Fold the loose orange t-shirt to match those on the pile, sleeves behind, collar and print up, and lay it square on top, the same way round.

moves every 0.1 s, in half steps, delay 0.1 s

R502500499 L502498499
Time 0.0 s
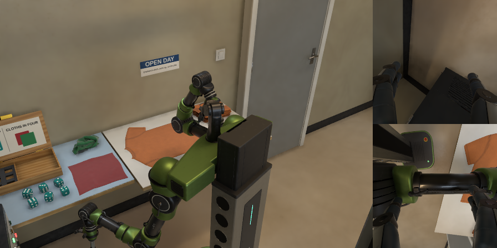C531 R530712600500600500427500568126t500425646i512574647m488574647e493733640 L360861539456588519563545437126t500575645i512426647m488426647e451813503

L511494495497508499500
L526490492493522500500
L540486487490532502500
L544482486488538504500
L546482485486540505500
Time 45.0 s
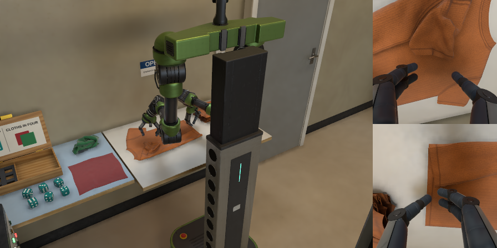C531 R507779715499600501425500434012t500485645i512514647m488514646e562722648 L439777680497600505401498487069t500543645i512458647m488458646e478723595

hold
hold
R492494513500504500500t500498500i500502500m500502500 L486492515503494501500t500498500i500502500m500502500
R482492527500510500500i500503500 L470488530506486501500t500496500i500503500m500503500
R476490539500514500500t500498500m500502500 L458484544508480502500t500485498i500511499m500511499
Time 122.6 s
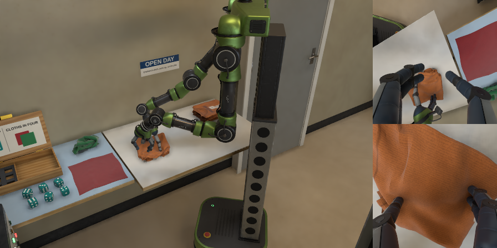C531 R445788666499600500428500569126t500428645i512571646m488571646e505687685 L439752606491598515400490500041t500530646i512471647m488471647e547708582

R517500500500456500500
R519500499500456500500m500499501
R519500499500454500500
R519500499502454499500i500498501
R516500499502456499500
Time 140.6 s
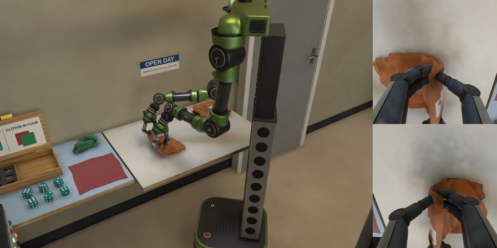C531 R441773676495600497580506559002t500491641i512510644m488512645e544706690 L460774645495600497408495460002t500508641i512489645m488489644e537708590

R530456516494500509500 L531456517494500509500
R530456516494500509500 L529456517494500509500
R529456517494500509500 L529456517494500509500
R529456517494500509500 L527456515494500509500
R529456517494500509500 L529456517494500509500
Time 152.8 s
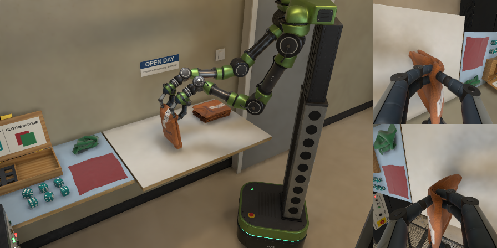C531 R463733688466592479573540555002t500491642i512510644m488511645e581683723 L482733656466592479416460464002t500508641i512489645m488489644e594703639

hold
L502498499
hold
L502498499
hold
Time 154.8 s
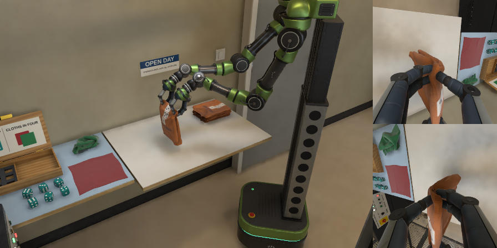C531 R463727688465592479573540555002t500491642i512510644m488511645e581676723 L482726656466592479416460464002t500508641i512489645m488489644e594696639

hold
hold
hold
hold
hold
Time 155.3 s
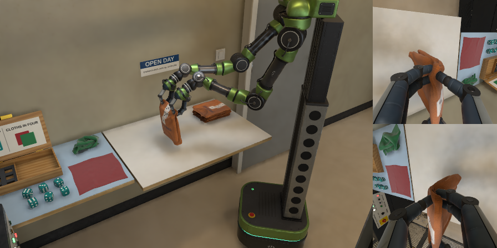C531 R463726688466592479573540555002t500491642i512510644m488511645e581675723 L482726656466592479416460464002t500508641i512489645m488489644e594696639

hold
R503498501
B499498500
B497491500
B494481500
B491469500
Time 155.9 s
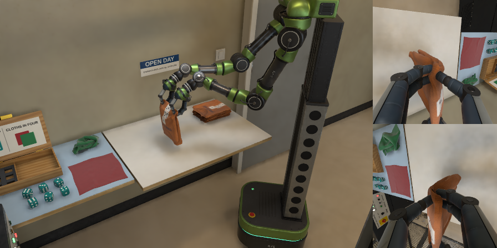C531 R464727688466592480573540556002t500491642i512510644m488511645e582675724 L482727657466592479416460464002t500508641i512489645m488489644e595696640

B487459500
B485451501
B483444501
B481439501
B480437500
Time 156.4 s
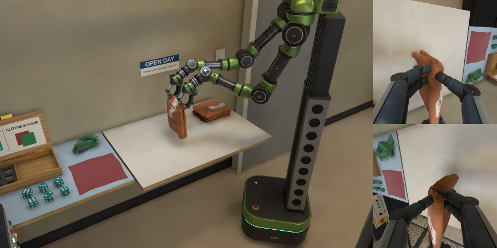C531 R475726709465592479573540555002t500491642i512510644m488511645e593676745 L494726678466591479416460464002t500508641i512489645m488489644e606696661

B480436500
B480437501
B481440501
B483445500
B485451500
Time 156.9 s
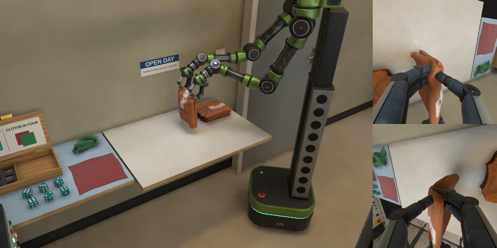C531 R492726740466592479573540556002t500491642i512510644m488511645e609675775 L511726708466591479416460464002t500508641i512489645m488489644e623696691

B487460500
B490470500
B494481500
B498491501
hold
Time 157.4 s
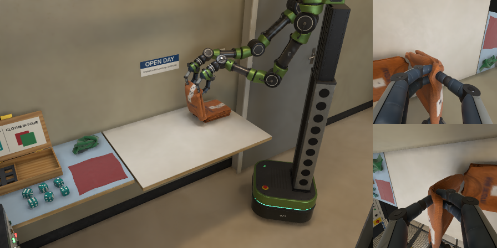C531 R502726758465591479573540556002t500491642i512510644m488511645e619675793 L521726727466591478416460464002t500508641i512489645m488489644e632696709

hold
hold
hold
hold
hold
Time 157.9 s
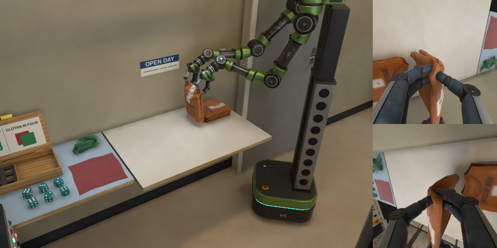C531 R501727757466592479573540556002t500491642i512510644m488511645e619675793 L520727726466592479416460464002t500508641i512489645m488489644e633696710

hold
hold
hold
hold
hold
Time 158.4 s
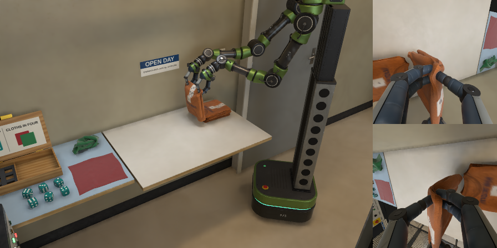C531 R501726758466592479573540556002t500491642i512510644m488511645e619675794 L520726727466592479416460464002t500508641i512489645m488489644e633696710

hold
hold
hold
hold
hold
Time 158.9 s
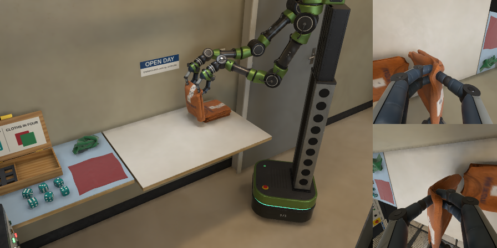C531 R501726758466592479573540556002t500491642i512510644m488511645e619675793 L520726726466592479416460464002t500508641i512489645m488489644e633696710

hold
hold
hold
hold
R500498507 L500498507
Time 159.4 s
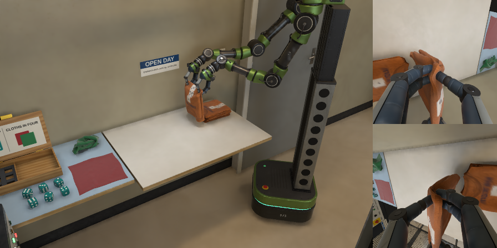C531 R501726758466592479573540556002t500491642i512510644m488511645e619675793 L520726726466592479416460464002t500508641i512489645m488489644e633696710

R495498513498502501500 L495500513500502500500
R490500521 L490502521
R489502527 L488502525
R492504527 L492504527
R498504526 L498504526
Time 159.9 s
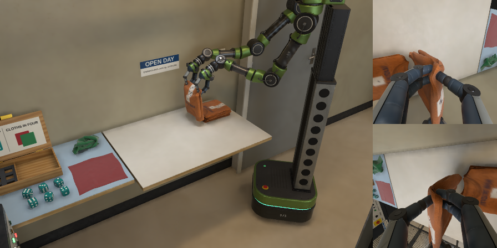C531 R500727760465591479573541555002t500491642i512510644m488511645e618674795 L519727729466592479415460465002t500508641i512489645m488489644e631695711

R508506522 L508506522
R516506520 L514506520
R524506517 L523506518
R530506518 L529506517
R534510520 L534508518499500503500
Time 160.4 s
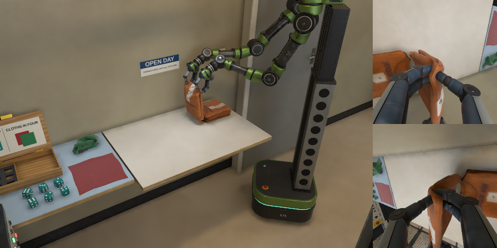C531 R501728765465591479573541555002t500491642i512510644m488511645e619676797 L520729734466592479415460465002t500508641i512489645m488489644e631694713

R538512523 L539512521
R541516525 L541516525
R543516526498500501500 L541518525498500501500
R543518526 L541520525
R543520524498500501500 L543520524498500501500
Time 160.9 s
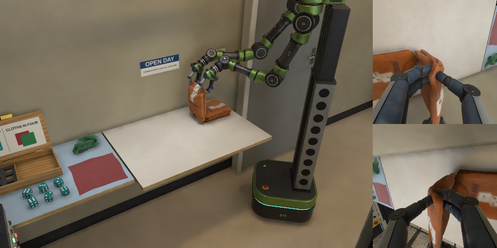C531 R508732770465591479573541555002t500491642i512510644m488511645e627683799 L528732739465591479416459465002t500508641i512489645m488489644e636696712

R543522524499500503500 L544524525499500503500
R544526525 L544526525
R543528526499500503500 L541528525499500503500
R541528525497500502500 L541528525
R540530523 L540530523498500501500
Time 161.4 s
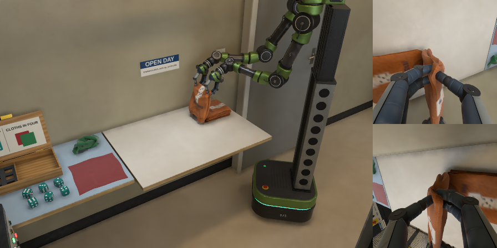C531 R518737776464591478572542555002t500491642i512510644m488511645e637690802 L536737745463590478416457465002t500508641i512489645m488489644e642698712

R538532523 L539530521
R536532521499500503500 L538532520498500501500
R533526519 L534528518499500503500
R524516513 L522518511
hold
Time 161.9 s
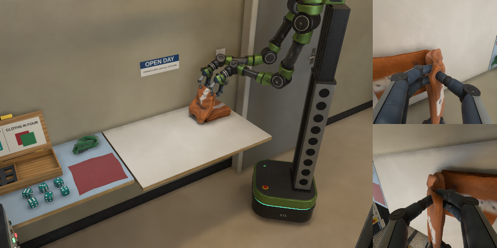C531 R525744781462590477571544554002t500491642i512510644m488511645e645694804 L545744750462590477417456466002t500508641i512489645m488489644e645699711

hold
R502500499
hold
hold
hold
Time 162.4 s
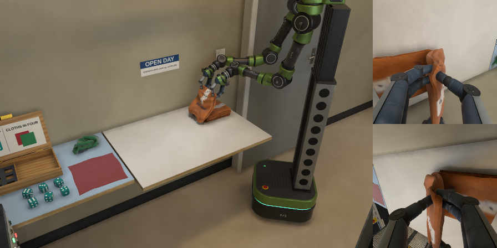C531 R527745781462590477571544554002t500491642i512510644m488511645e647694804 L546745750462590477417456466002t500508641i512489645m488489644e646699711

L503498501
L504498502
hold
hold
L502498499
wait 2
R512506506 L512506504
R521516512498500501500 L522516511498500501500
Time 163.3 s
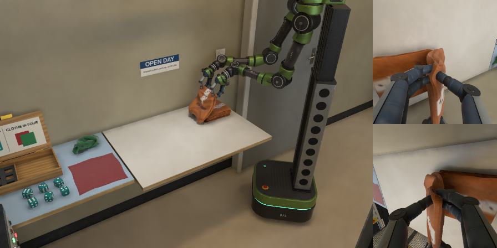C531 R527745781462590477571544554002t500491642i512510644m488511645e647694804 L546745751462590477417456466002t500508641i512489645m488489644e646699711

R529524517 L530524516
R531524517 L531526517
R531524517498502501500 L530526516498500501500
R531526517 L530526516
R531528517 L530528516499500503500
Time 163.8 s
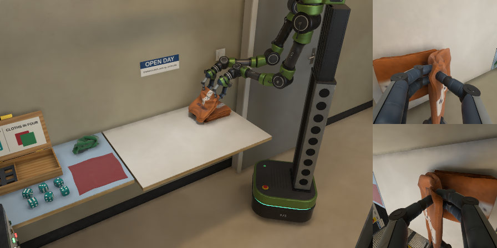C531 R532750785462589476571545554002t500491642i512510644m488511645e652696805 L551750754461589476417455466002t500508641i512489645m488489644e647699712

R529528517499500503500 L530528516499500503500
R529528517 L529528514
R527528515498500504500 L527528515499500503500
R527528515 L527528515
R529528514 L529528517498500501500
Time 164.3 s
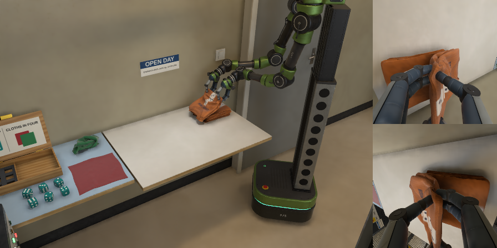C531 R538756788460588476571547553002t500491642i512510644m488511645e657698806 L557756757460588475418453466002t500508641i512489645m488489644e649699712

R527528515499500503500 L527528515498500501500
R530528516 L529528514
R529528517 L529528514499500503500
R529526517498500501500 L530528516499500503500
R530528516498500501500 L530528516
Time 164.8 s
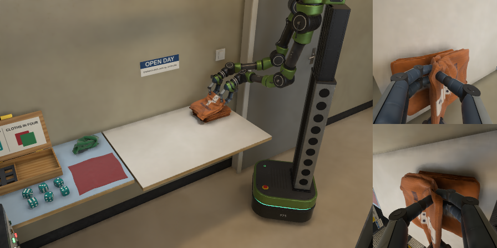C531 R543762792459588475570548553002t500491642i512510644m488511645e662699807 L562762760459588475419452467002t500508641i512489645m488489644e650699714

R530526516 L529526517
R529526517499500503500 L529526517498500501500
R527524515 L527524515
R521518510 L521516510
R511506505498500501500
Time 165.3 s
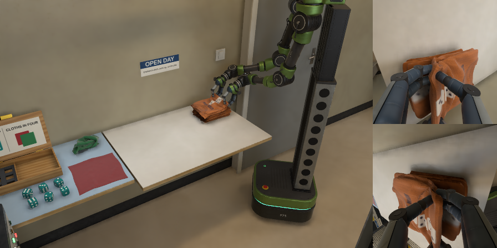C531 R549768795458587474570549552002t500491642i512510644m488511645e666700807 L568768764458587474419451467002t500508641i512489645m488489644e650698717

hold
L502500499501500502500
hold
hold
hold
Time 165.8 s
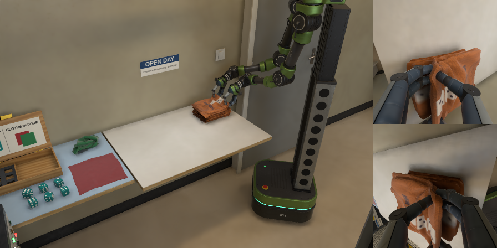C531 R551770796457587474569550552002t500491642i512510644m488511645e667700807 L570770765457587474420450467002t500508641i512489645m488489644e650698717

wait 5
R506504501 L506502501
R508508504501500502500 L509506503
R512510506 L512508504
R512510506 L512508504
R511508505 L511506505
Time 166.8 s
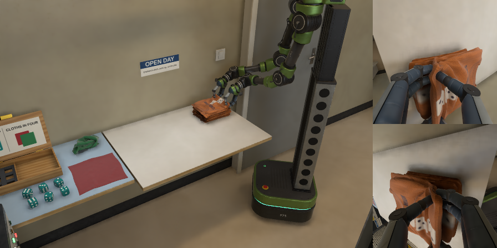C531 R552771797457586474569550552002t500491642i512510644m488511645e667700807 L571771766457586474420450467002t500508641i512489645m488489644e650698718

R509506503 L509504503
L507502503
hold
hold
hold
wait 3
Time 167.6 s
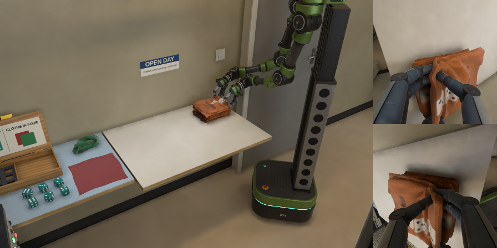C531 R553772798457586474569550552002t500491642i512510644m488511645e668700807 L572772767457586474420450467002t500508641i512489645m488489644e650698718

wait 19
Rt500520489i500484493m500482492 L502500499t500480489i500517492m500517492
R503498501502500499500t500507497i500495498m500493497 Lt500493497i500506497m500506498
R506498501t500491503i500509502m500507501 L504500499t500510502i500492501m500492501
R507496503t500483504i500515503m500513502 L507498503t500517504i500486502m500486502
R511496505t500482504i500516502m500514502 L511496505t500519504i500485502m500485502
R515496507t500486502i500510501 L513496505t500515502i500490501m500490501
R516496509t500496500i500504500m500504500 L515496507502500499500t500505500i500496500m500496500
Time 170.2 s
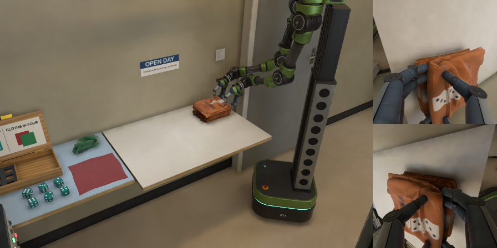C531 R554772799457587475569549553031t500475646i512524647m488523647e669700807 L573772767457586474420450467032t500525646i512476647m488476646e650698719

R515494507 L516496506t500499500i500500499
R509496503t500502500i500499500 Li500501500m500501500
hold
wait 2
R502498499
Rt500499500i500501500m500501500 L503498501t500501500i500499500m500499500
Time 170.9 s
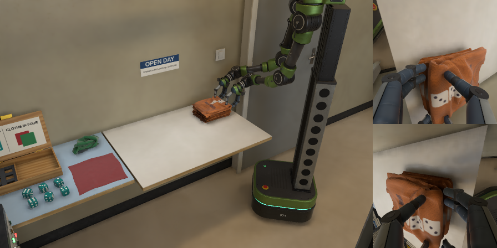C531 R556772800457587475569549553034t500474646i512525647m488525646e671701807 L576772769458587474419451467034t500526646i512475647m488475646e651698719

R506492501 L507492503
R509486503499500498500t500497500i500503500m500503500 L511484505t500503500i500497500m500497500
R513474505501500497500m500502500 L512472506501500497500
R513462505503500493500t500496500i500504500m500503500 L512462504503500493500t500504500i500496500m500496500
R509448503506500491500t500496500i500504500m500504500 L511450502506500491500t500504500i500496500m500496500
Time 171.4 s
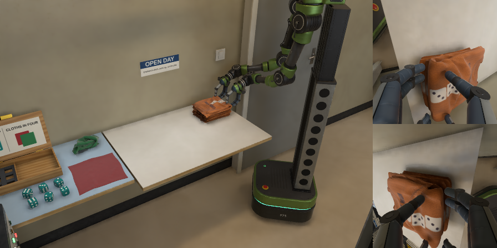C531 R558769801458587474570549553039t500471646i512527647m488528647e673701807 L577769770458587474419452467040t500529646i512472647m488472646e651698718

R507438500508500487500 L508440497508500487500m500496500
R502428496510500486500t500496500i500505500m500505500 L503430493508500487500t500504500i500495500m500495500
R497422492510500486500 L499422488510500486500t500504500
R492416488510500486500t500494500i500506500m500506500 L496418483510500486500t500506500i500494500m500495500
R488414486507500485500t500496500i500503500m500503500 L494416480509500484500t500504500i500497500
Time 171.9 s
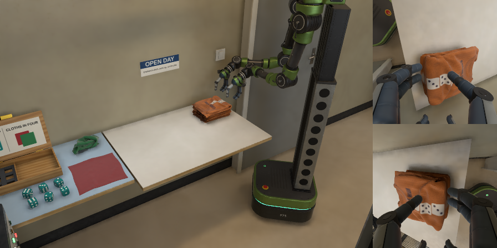C531 R559755801467592480574538555050t500466646i512533647m488533647e675701806 L578755769467592480415462464051t500534646i512467647m488467646e654700712

R484414484507500485500t500494500i500506500m500506500 L490416478507500485500t500506500i500494500m500494500
R483418483509500484500t500497500i500504500m500504500 L487418477508500487500t500503500i500496500m500496500
R484426484508500487500t500494500i500507500m500507500 L487426477506500488500t500506500i500493500m500493500
R486438487508500490500 L491438480505500489500m500495500
R492460491 L495460486503500493500
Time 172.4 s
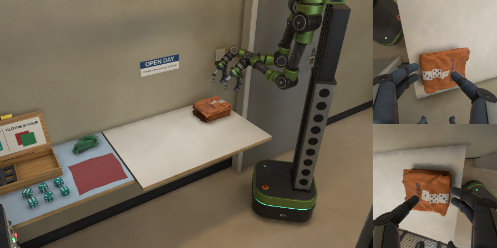C531 R555737798477596486578527557064t500459646i512540647m488540647e668700806 L575737765477596486411474463065t500542646i512459647m488459647e653700709

R497478495502500496500
hold
hold
hold
hold
hold
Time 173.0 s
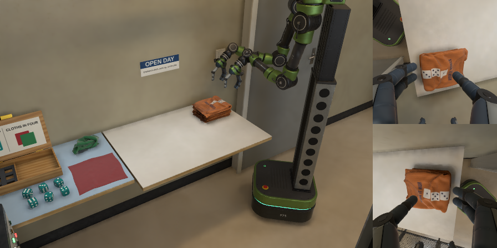C531 R554734797480597487578524558069t500457646i512543647m488543647e664700806 L575734764479597487411476462070t500544646i512457647m488457646e653700709

hold
L501500497
hold
L502500499
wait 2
R501508480502498499500t500503500i500498500m500498500 L501496477502500499500t500502500i500498500m500498500
R499516464504498495500t500511498i500492499m500491499 L499492457503500498500t500503500i500497500m500497500
R497522451505500494500t500505500i500495500m500495500 L499492440
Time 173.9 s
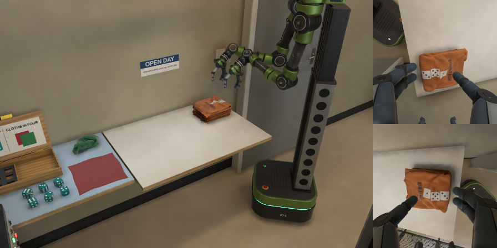C531 R554735796480597488578523558067t500458646i512542647m488542646e664700806 L575734762479597487411476462071t500544646i512456647m488456646e653700709

R496524449504500492500t500505500i500495500m500495500 L500494437503498498500t500503500i500497500m500497500
R496526449504500492500t500503500 L500496437
R496526452504500492500t500511498i500492499m500492499 L498496438502498496500t500504500i500496500m500496500
R497528453505500494500t500503500i500497500m500497500 L497498439502500496500
R495528455505500494500t500504500i500495500m500495500 L494500439502500496500t500504500i500496500m500496500
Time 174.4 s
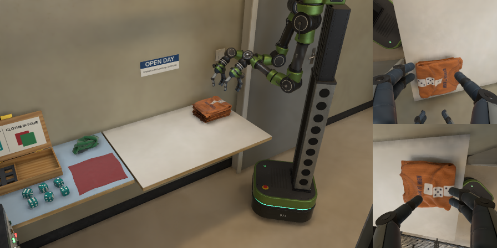C531 R553740785486599491579516559047t500469644i512533646m488533646e661699804 L574733749482598489410479461080t500549646i512452647m488452647e658701701

R495530455505500494500t500501501i500496501m500496501 L494502439502500496500t500503500i500497500m500497500
R494530453503500493500t500504501 L494504439502500496500t500504500i500496500m500496500
R494534453503500493500i500495500m500496500 L492506440t500504500i500496500m500496500
R494534456504500492500t500505500i500495500m500495500 L492508440502500496500t500504500i500496500m500496500
R496536459505500494500t500504500i500494500m500495500 L491510441502500496500t500504500i500496500m500496500
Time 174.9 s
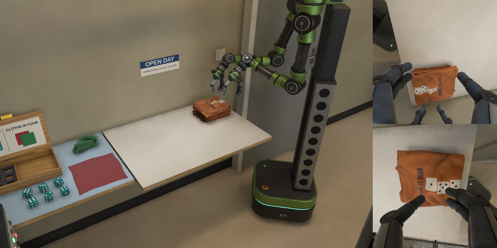C531 R552748775492599495580510559038t500473646i512528647m488528647e656698801 L572734735485598491410483461090t500554646i512447647m488447647e663701696

R496538466505500494500t500505500i500495500m500495500 L491512441502500496500t500504500i500496500m500495500
R498542472504500495500i500495500m500495500 L493514441502500496500t500504500i500496500m500495500
R498544477504500492500t500507498i500495499m500495499 L493514441502500496500t500504500i500495500m500495500
R499546481504500492500t500502500i500497500m500497500 L495516443504500495500t500506500i500494500m500494500
R500546483504500492500t500507498i500494499m500495499 L497518446504500495500m500496500
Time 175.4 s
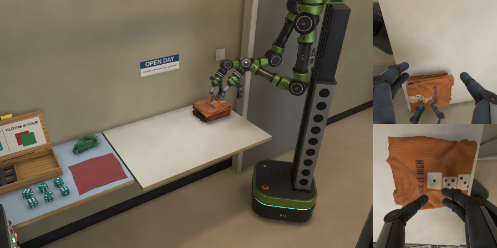C531 R551757769497600499580503560023t500480645i512520646m488521646e651696798 L570737722489599494409487461102t500560646i512441647m488440647e667701694

R500534490t500515494i500488496m500488496 L498514462502500496500
Rt500503499i500497499m500498499
Rt500494502i500503501m500502501
hold
hold
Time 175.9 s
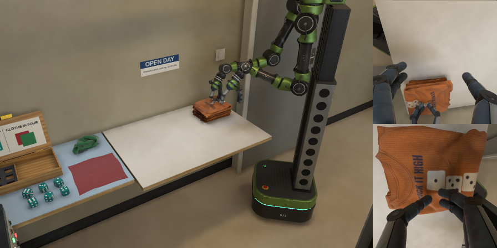C531 R550763767500600500580500560015t500484644i512516646m488517645e648694796 L569739716491599495409490460110t500564646i512438647m488438647e669701693

L503498501
hold
hold
R501500502
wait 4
R503502501
R503508501
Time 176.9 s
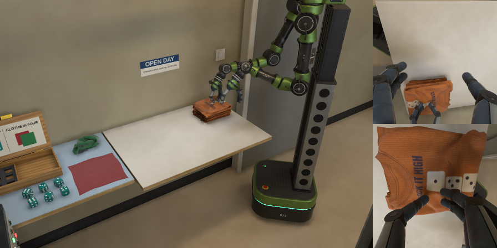C531 R550763767500600500580500560021t500480645i512518646m488518646e648694797 L569739716491599495409490460110t500564646i512437647m488438647e669701693

R503512501
R501512502
R501512502
R501512502
R503512501
